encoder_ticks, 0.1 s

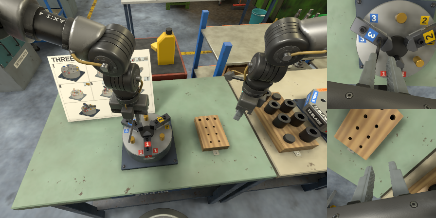R joints 113 37 -124 115 -65 8 -75, 479 -280 171, 0 0 -100, 86 -50 0, 26. L joints 109 13 -114 117 -65 6 7, 449 101 175, 4 0 -100, -8 -100 0, 18. Torso joints 838. Base. Camera 125 0 647, 62 0 -78, -1 -100 0
3330,2470,639,3361,1310,2137,1195,26,3290,2193,753,3378,1308,2115,2131,18,838,0,0,2048

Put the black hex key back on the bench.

3331,2471,638,3362,1310,2137,1195,26,3278,2204,738,3357,1311,2094,2090,18,838,0,0,2048
